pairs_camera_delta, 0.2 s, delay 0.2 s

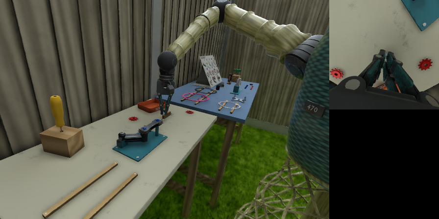R -2 1 819, -6 93 38, -100 -6 -1, 7. Camera 369, 6 -92 -38

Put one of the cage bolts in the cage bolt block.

position x=+21 y=-9 z=+36 rotation rx=+0.3 ry=+0.0 rz=+0.0 grip=-7
